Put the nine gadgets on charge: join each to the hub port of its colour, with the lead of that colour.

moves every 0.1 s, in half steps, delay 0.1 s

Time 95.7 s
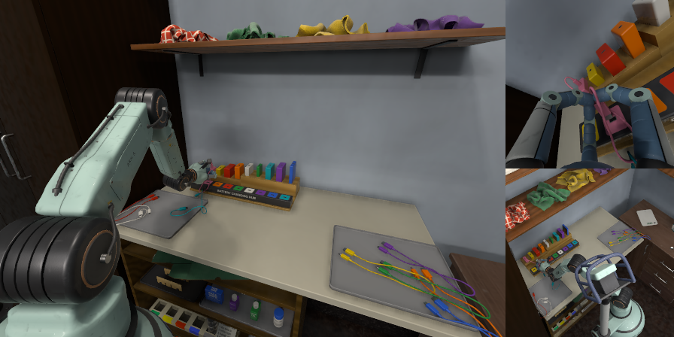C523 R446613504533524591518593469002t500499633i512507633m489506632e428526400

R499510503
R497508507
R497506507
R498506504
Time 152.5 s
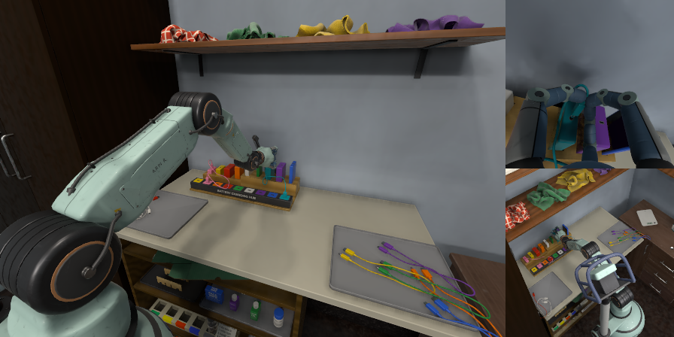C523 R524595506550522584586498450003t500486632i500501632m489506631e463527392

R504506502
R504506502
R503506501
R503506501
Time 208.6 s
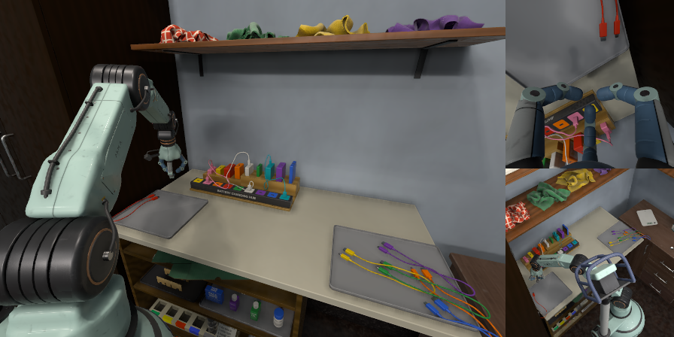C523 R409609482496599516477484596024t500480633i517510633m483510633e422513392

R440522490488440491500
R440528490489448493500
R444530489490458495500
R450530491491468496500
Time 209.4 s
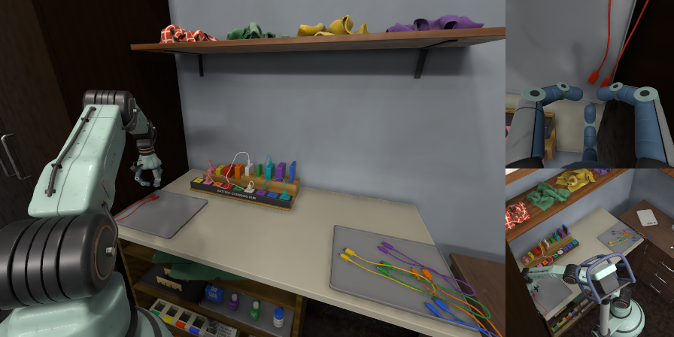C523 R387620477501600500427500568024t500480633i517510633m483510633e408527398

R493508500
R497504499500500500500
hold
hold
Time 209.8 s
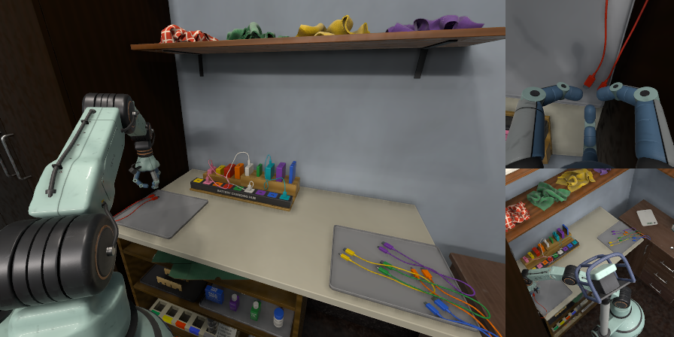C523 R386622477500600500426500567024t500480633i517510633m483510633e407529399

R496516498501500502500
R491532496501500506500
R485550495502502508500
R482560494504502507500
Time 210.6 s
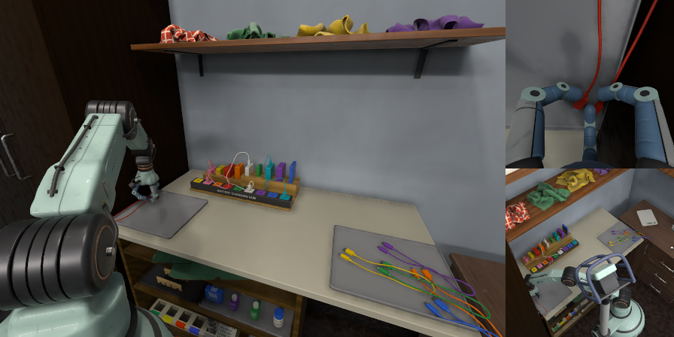C523 R382637476494600503427494568024t500480633i517510633m483510633e406533401

hold
R500504500m499500500
hold
hold
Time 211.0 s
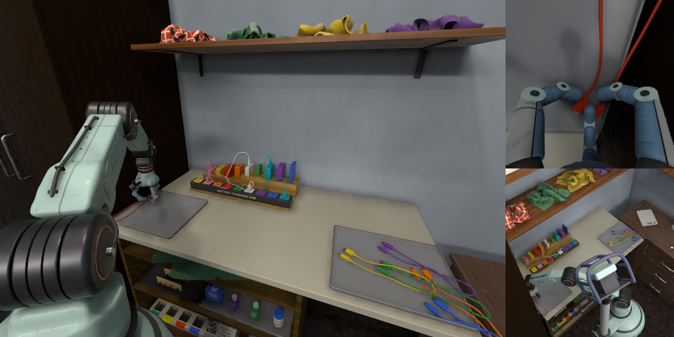C523 R382638476494600503427493568023t500480633i517510633m484509632e406534401

Rt500506500i495498500m503498501
Rm504498501
Rt500502500i495498500
Rt500498499i495497500m499501500
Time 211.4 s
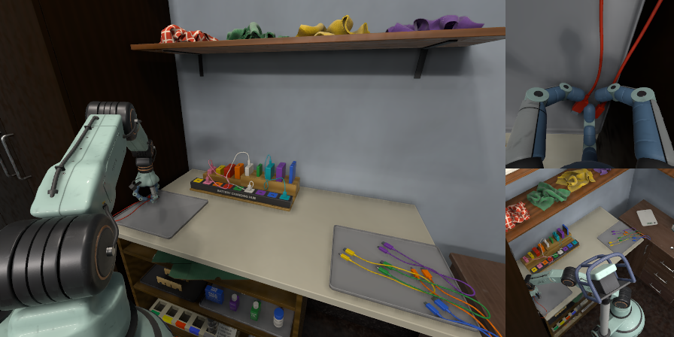C523 R382638476494600503427493568017t500483634i514508633m485508633e406534401

Ri495497500
hold
Ri495497499
Ri495497499
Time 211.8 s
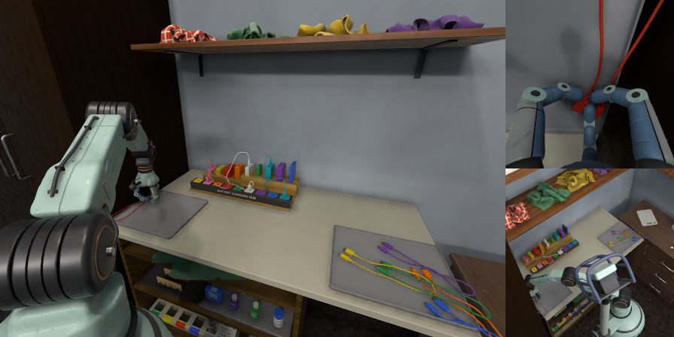C523 R382638476494600503427493568016t500481633i509505633m484509632e406534401

hold
Ri496497500
Ri496497500
Ri496497500
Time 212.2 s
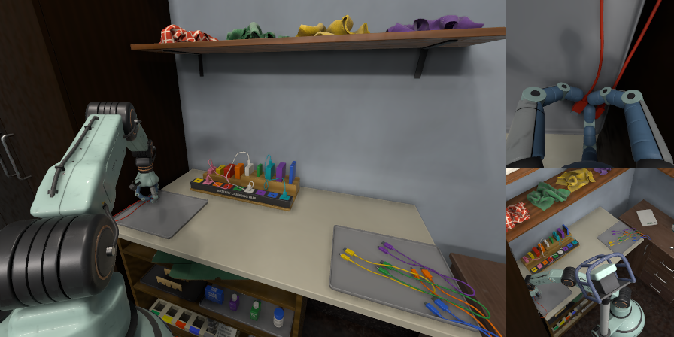C523 R382638476494600503427493568012t500481633i504502633m484509632e406534401

Rt500503499i498499498m502499499
Rt500505498i496498496m505497497
Rt500505498i496498496m506497497
Rt500504498
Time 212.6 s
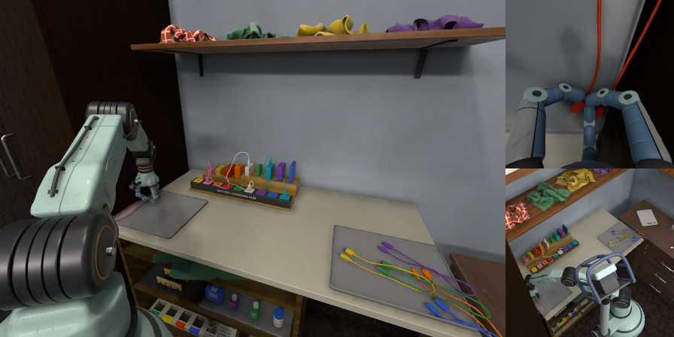C523 R382638476494600503427493568006t500484632i501501631m486507631e406534401

Rt500503499i498498498m503499499
R498498501
R498494501i497497498m503499499
R500488500
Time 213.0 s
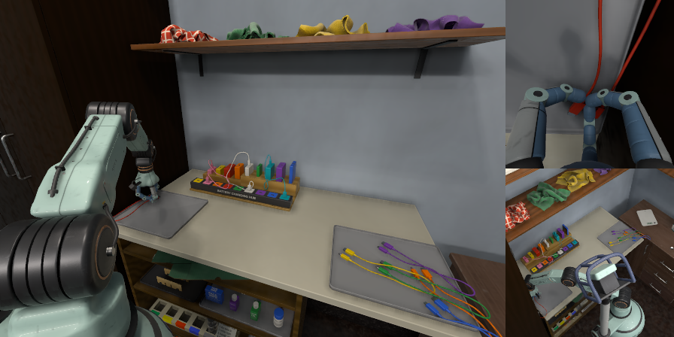C523 R382638476494600503427494568005t500485631i501502631m488507631e406534401

R500482500t500503499
R500474500
R500466500m503498499
R500462500
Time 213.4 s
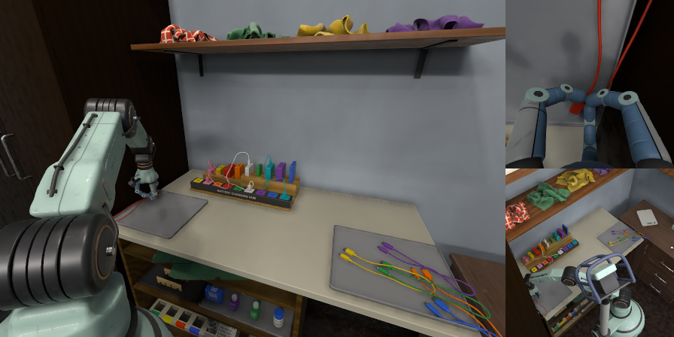C523 R382633476494600503427493568004t500485632i500501632m488507631e406532400

R500464500
R500470500
R500480500i496497497m504498498
R500490500t500504499
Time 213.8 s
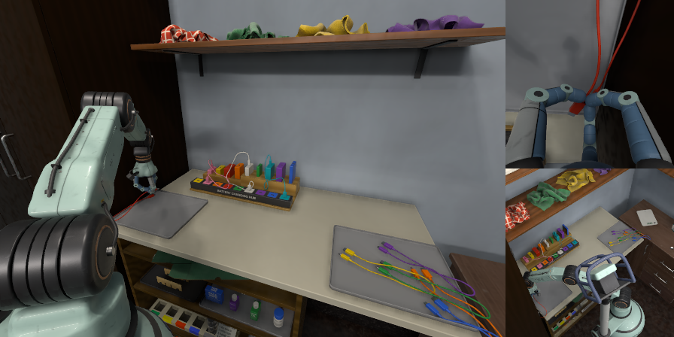C523 R382626476494600503427494568004t500485632i500501632m488507631e407528399

hold
hold
Rt500504498
R500500500500502500500
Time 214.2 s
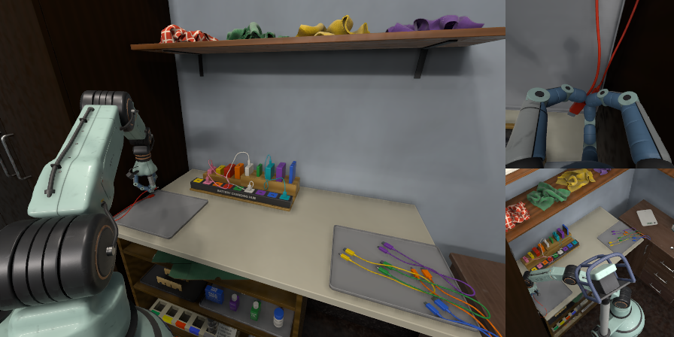C523 R382625476494600503427494568004t500486633i500502632m488507632e407527398

R504496500501506502500i496496496
R510490497502510503500
R517484494505514504500
R525480492506520506500
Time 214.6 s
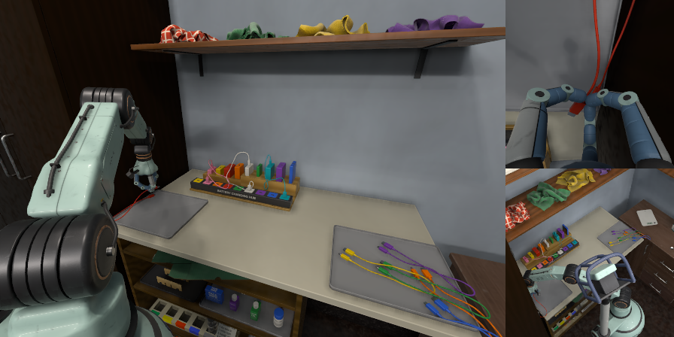C523 R383624476492600504431492572004t500486633i500502632m488507632e408525398

R533474489508530509500
R539468488511536510500
R549464484514542512500
R557464482515548514500
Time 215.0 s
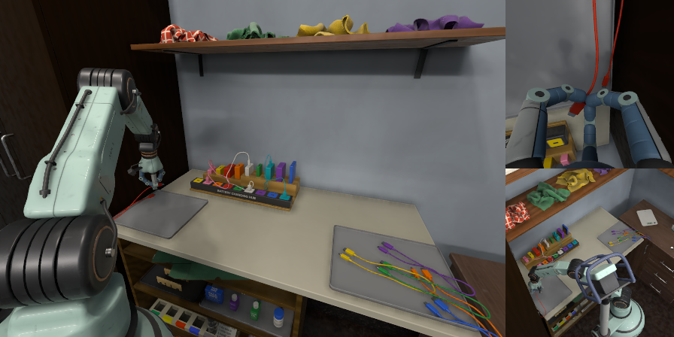C523 R391618474488598514450481585004t500486633i500502632m488507632e413515392

R564464478515554514500
R568466477517556516500
R571470478517556516500
R573474477518556515500
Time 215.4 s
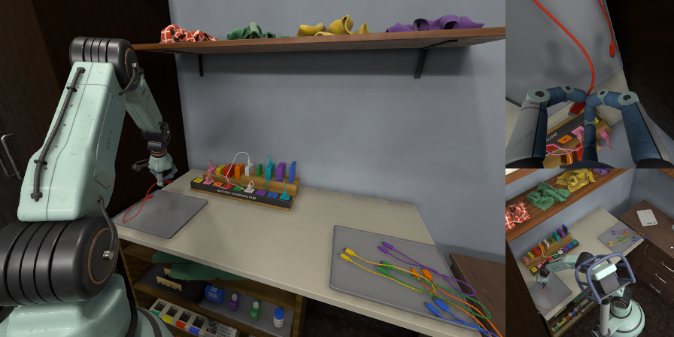C523 R405610469486593532491466594004t500486633i500502632m488507632e422501382

R574480476517554513500
R578484474517554513500
R578486474518556515500
R578486474520554514500
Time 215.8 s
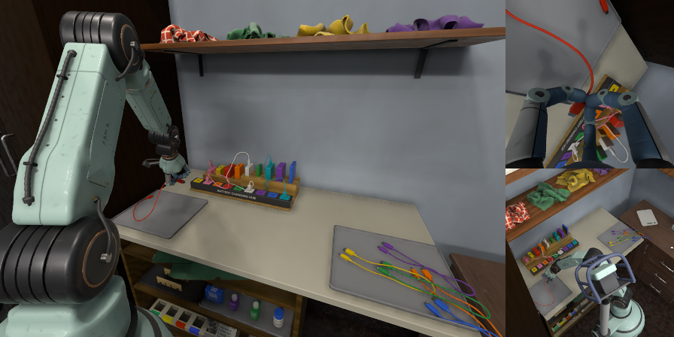C523 R422606464493587550533455583004t500486633i500502632m488507632e428492372

R581486475521554515500
R583488475524554516500
R583490483526552517500
R578492490528550518500
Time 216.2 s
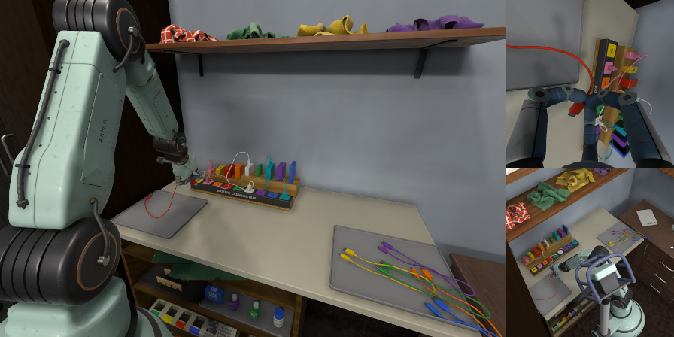C523 R439602460506577564568450554004t500486633i500502632m488507632e432487365

R570492504530550519500
R561494517532548518500
R558498530536544518500
R553502541538540517500
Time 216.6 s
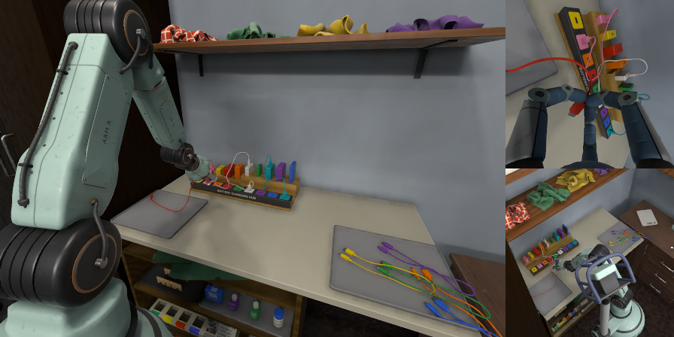C523 R455600462521562576588454514004t500486633i500502632m488507632e436488366

R544504553540536516500
R537508564540532516500
R533512569538526512500
R528512570537524510500
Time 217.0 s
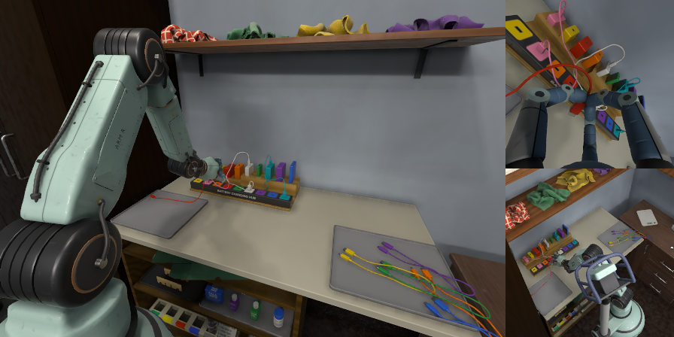C523 R465600474535542584592467478004t500486633i500502632m488507632e438497378

R523512561534518510500
R518512552530514507500
R514510543524510504500
R511508533517506501500
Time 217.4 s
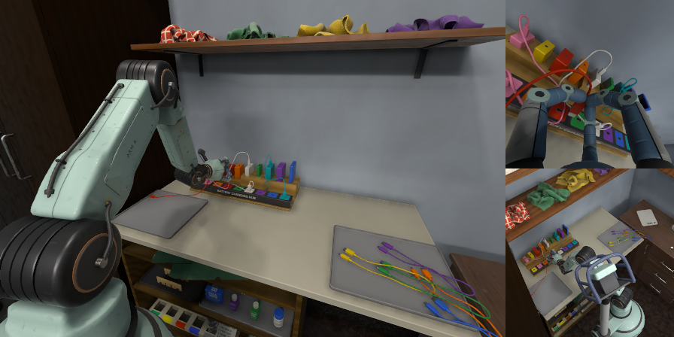C523 R470602487544524586590481460004t500486633i500502632m488507632e438510390

R509508523513504502500
R506506513508504502500
R502502508
hold
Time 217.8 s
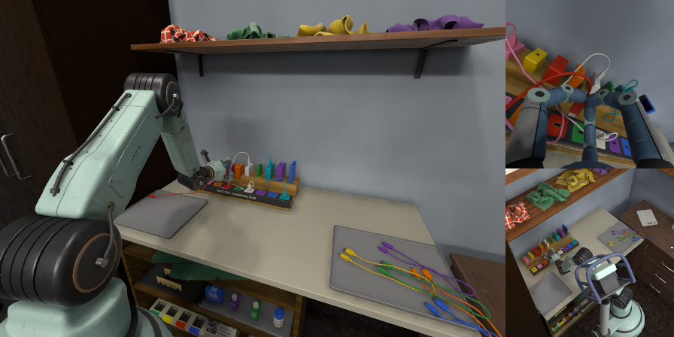C523 R472603491547518587588485455004t500486633i500502632m488507632e439517394

hold
hold
hold
hold
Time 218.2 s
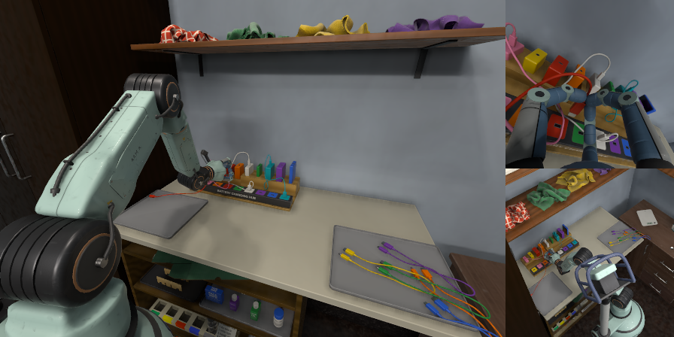C523 R472604492547518587588485455004t500486633i500502632m488507632e438517394

hold
hold
hold
hold
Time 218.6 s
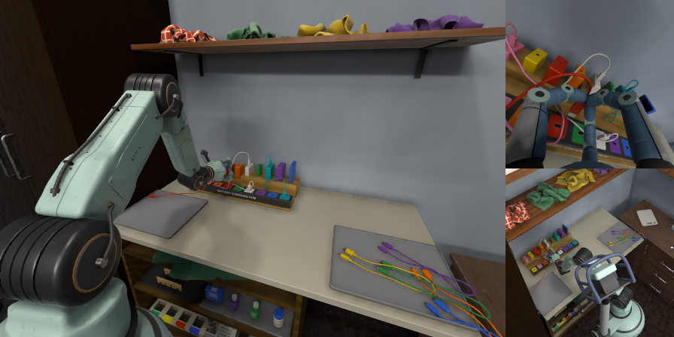C523 R472604492547518587588485455004t500486633i500502632m488507632e438517394

hold
hold
hold
hold
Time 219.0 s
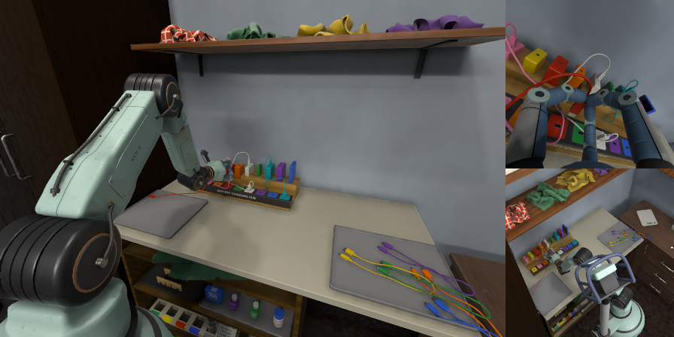C523 R472603492547518587588485455004t500486633i500502632m488507632e438517394

hold
R498506501
R494512501496502498500
R489522505495504496500
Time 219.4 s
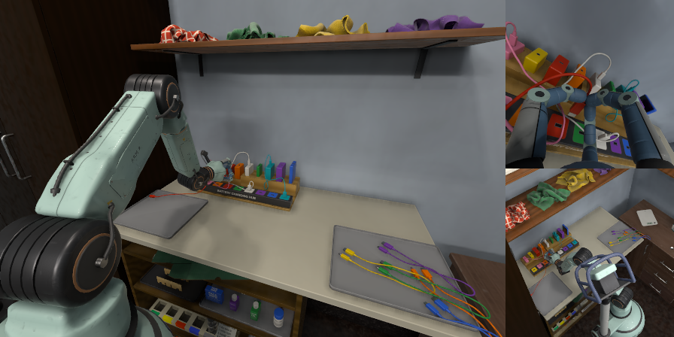C523 R472605492547518586588485455004t500486633i500502632m488507632e438518395

R487528506492504495500
R490532503492504495500
R495530503493504497500
R498528501
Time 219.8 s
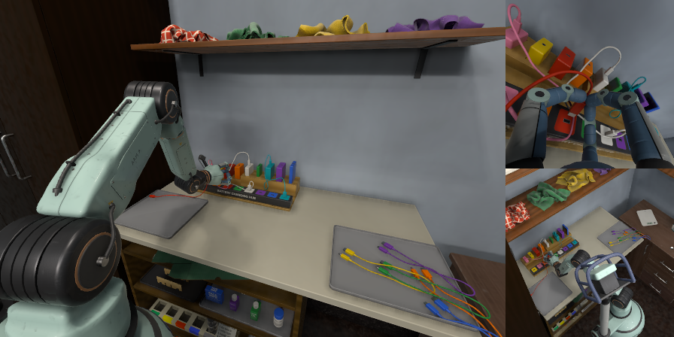C523 R470611493550521584586480453004t500486632i500502632m488507632e436522397

R503524501
R509516499498500501500
R511510498
R511506498
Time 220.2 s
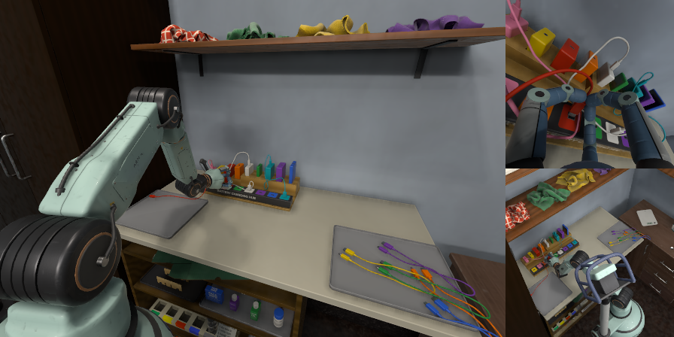C523 R471615493551522583586479453004t500486632i500502632m488507632e436525399

R509502499
R504500500
hold
hold
hold
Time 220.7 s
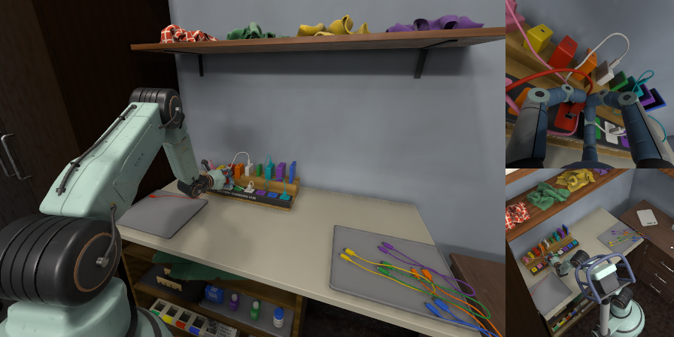C523 R472616492551522583586479453004t500486632i500502632m488507632e437526399

hold
R497500499
R495498499
R496500500
R498504501
R504506502
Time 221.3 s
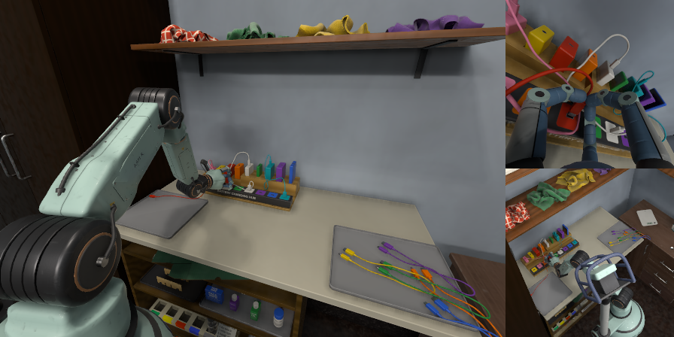C523 R471616492551522583586479453004t500486632i500502632m488507632e437526399

R505506501
R505506501
R504506502
R504506502
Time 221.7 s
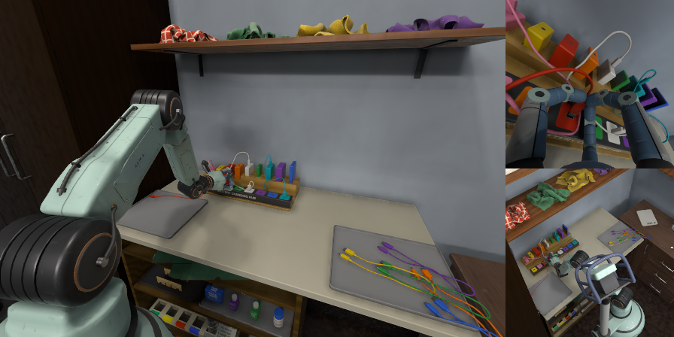C523 R472617493551522583586479453004t500486632i500502632m488507632e437527400

R503506501
R504508500
R505508501
R497500499
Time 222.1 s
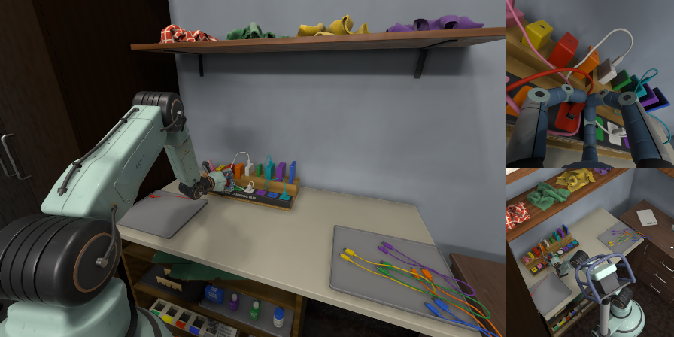C523 R473618493551522583586479453004t500486632i500502633m489507632e438528400

R496498498
hold
hold
hold
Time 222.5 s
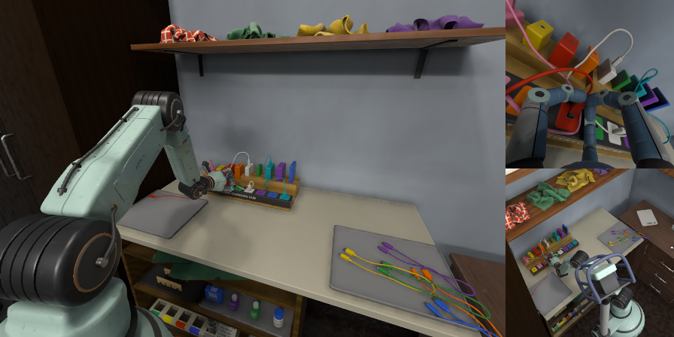C523 R473618493551522583586479453004t500486632i500502633m489507632e438528400

hold
R500504500
R499508498
R497510490497500502500
R494512483491500505500
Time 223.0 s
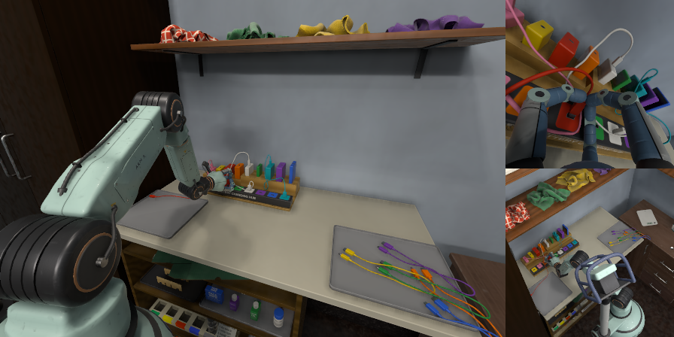C523 R473618493551522583586479453004t500486632i501502633m489507632e438528400

R493514481483500510500
R494516483473500514500t500505497i494495495m504497497
R496516486471498518500m505496497
R499510491470496520500t500506496i493494494m506496496
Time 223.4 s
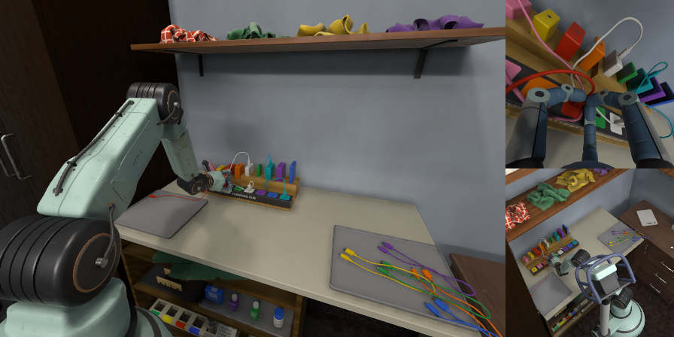C523 R471619490548537579588480456004t500485633i500502632m489507632e437523397

R500512493470494520500
R499514494475492520500t500508495i492493493m507495495
R497514495484494512500
hold
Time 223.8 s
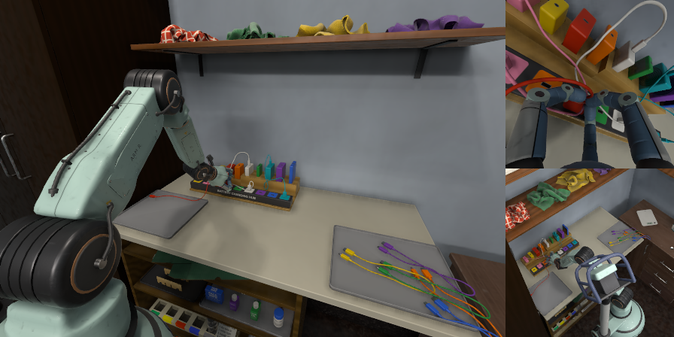C523 R471620489538556573592486463004t500485633i500502632m490507631e440515393

hold
Rt500510493i489491490m509494493
R498520497m510493492
R498524497t500511493i488491489m511493492
R499528494t500511493i487490488
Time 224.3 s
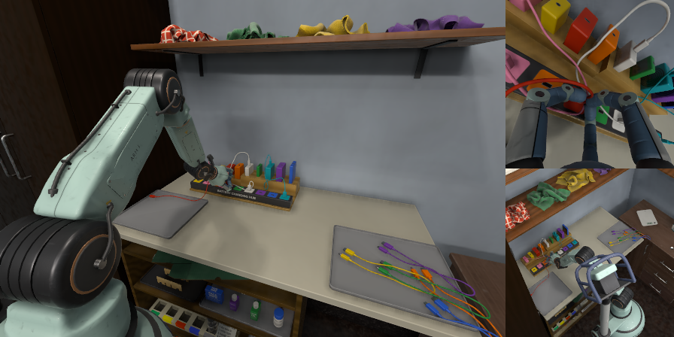C523 R471620489538557573592486463004t500486633i500503632m490507631e440515392

R499502503500500500500t500512492i487490487m512492491
Ri486489487
Rt500513491i485489485m513491489
hold
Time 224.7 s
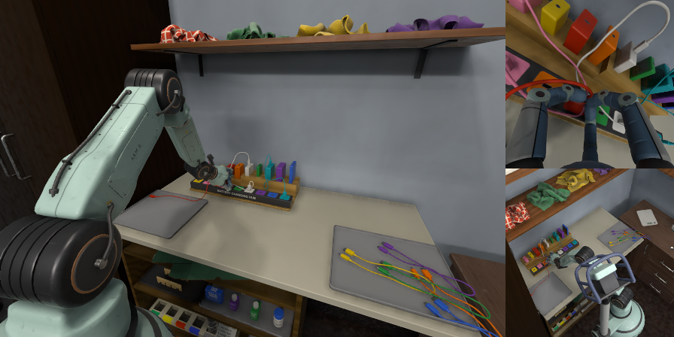C523 R471620490538557573592486463003t500486633i500502633m490507631e440515392

Rt500514490i484488484m515490488
hold
Rt500515489i483488482m516490487
R500500500t500516489i483488481m517489486
hold
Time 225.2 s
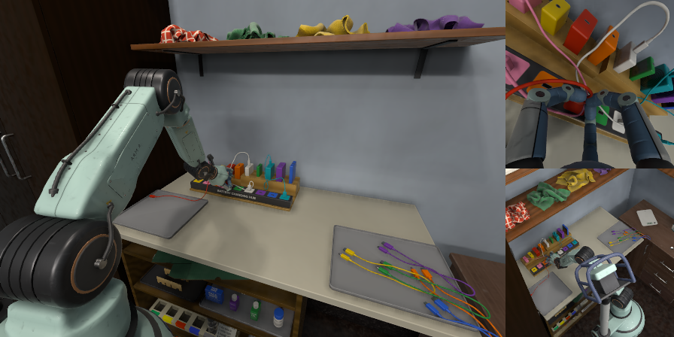C523 R471619490538557573592486463003t500486633i500502633m490507632e440515392

Rt500517487i482487479m518489484
Rt500517487i481487479m518488483
Ri481487478m519488483
Rt500514489i486489483m516490486
Rt500506494i499497493m507495494
Rt500498498i512505499m497501500
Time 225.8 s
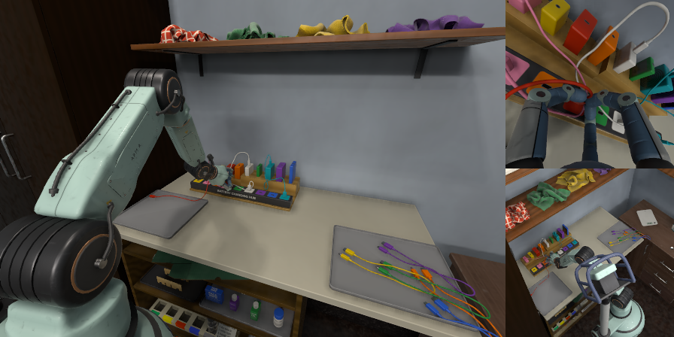C523 R471619490538557573592486463002t500486633i499502633m490507632e440515392

Rt500496499i516507500m494502501
Rt500496500i516507501
Ri511505502
Ri503502501
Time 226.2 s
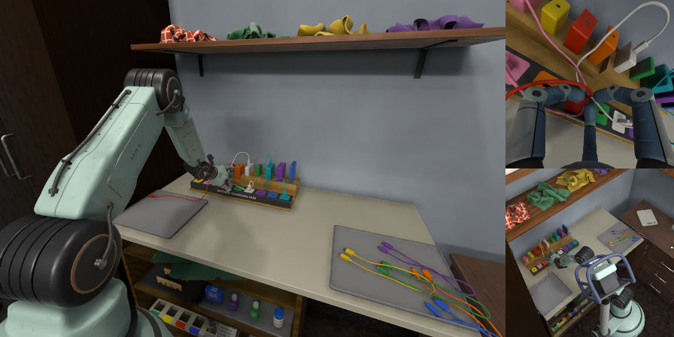C523 R471619490538557573592486463018t500483632i515509632m486508632e440515392

Ri499500500
R499500498i498499500
R499498494
R494490487t500501500
R491484482
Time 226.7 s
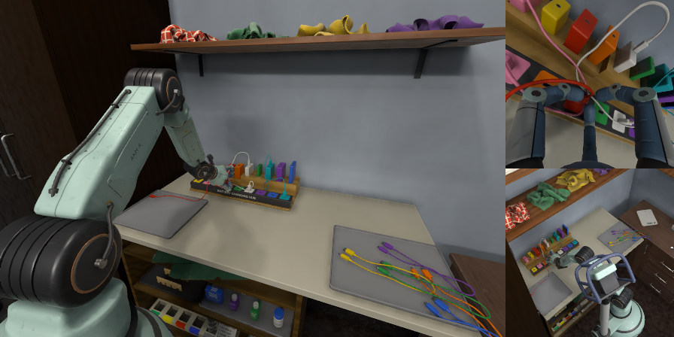C523 R471619489538557573592486463020t500482632i515509632m485509632e440514392

R489478478
R487476475
R488476479
R491482485
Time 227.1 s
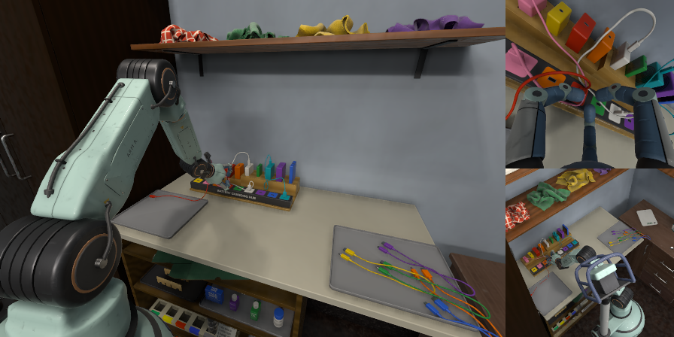C523 R469615485538557573592486463019t500483632i515509632m485509632e439509389

R495490491
R498498497
hold
hold
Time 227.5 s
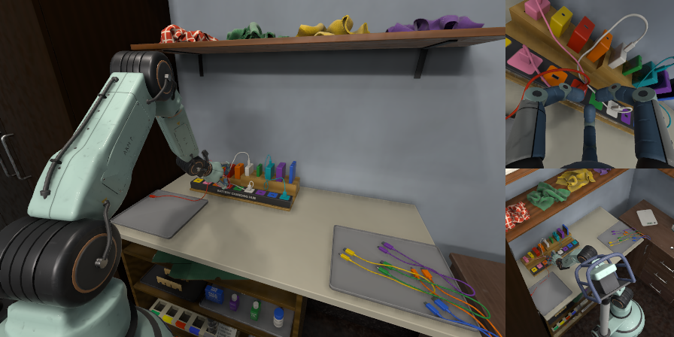C523 R467612482538557573592486463019t500483632i515509632m485509632e438506386

R499494494t500497500i502501500m498501500
R494486487
R489480481496494498500t500498500
R484480477492490495500
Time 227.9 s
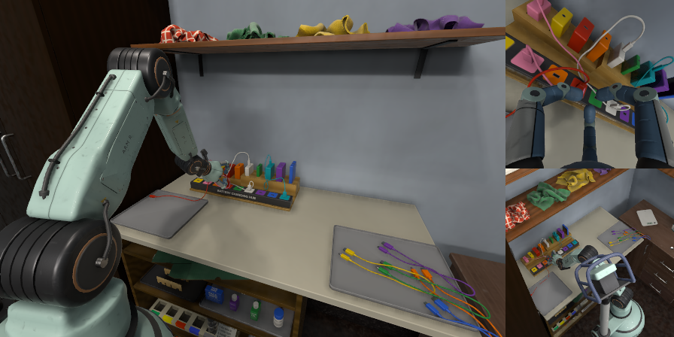C523 R466610480537557573592486464023t500480632i517510632m483509632e438505385

R477478477489482493500
R470480478484474489500
R466482483479466485500
R461486486476458480500
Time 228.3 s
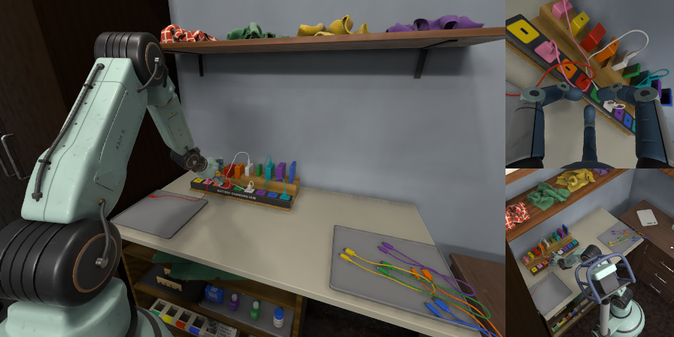C523 R461606475530562573595476481024t500480632i517510632m483510632e437499379

R457492495473450474500
R455500504472442473500
R455502506473438472500
R455504506475436471500
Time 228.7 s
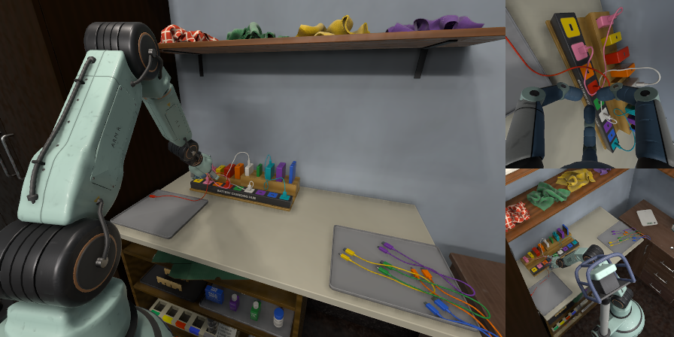C523 R451605475515572568587458525024t500480632i517510632m483510632e436495376

R456504508477436470500
R454504509478434471500
R454504509482432474500
R454502509484432477500
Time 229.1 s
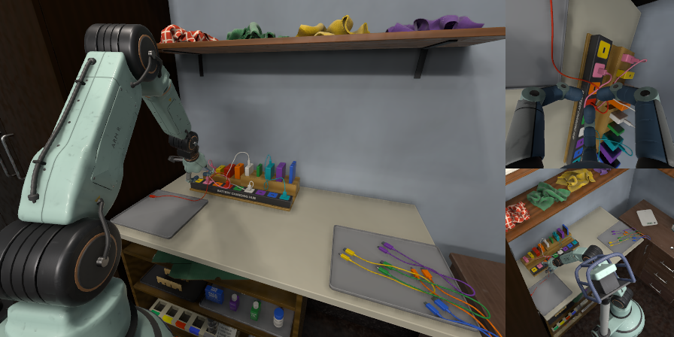C523 R441606476502581559552449568024t500480632i517510632m483510632e435496376

R454502509486430476500
R456504508487430475500
R456506508488430477500
R456504508489428478500
